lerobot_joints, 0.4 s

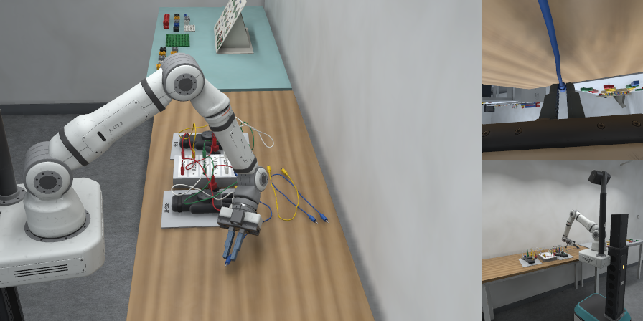R joints -3 53 103 -46 70 -21, 492 -127 53, -43 -70 -57, 85 -52 0, 11. Torso joints 503. Base. Camera 247 -1302 1051, 19 84 -51, 98 -22 1
{"j1.pos": -3.1, "j2.pos": 52.9, "j3.pos": 103.0, "j4.pos": -45.7, "j5.pos": 70.4, "j6.pos": -20.7, "grip.pos": 10, "t1.pos": 502.7, "forward.pos": 0.0, "left.pos": 0.0, "turn_left.pos": 0.0}

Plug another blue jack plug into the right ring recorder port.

{"j1.pos": -5.7, "j2.pos": 39.3, "j3.pos": 106.4, "j4.pos": -42.2, "j5.pos": 75.3, "j6.pos": -15.1, "grip.pos": 0, "t1.pos": 502.6, "forward.pos": 0.0, "left.pos": 0.0, "turn_left.pos": 0.0}
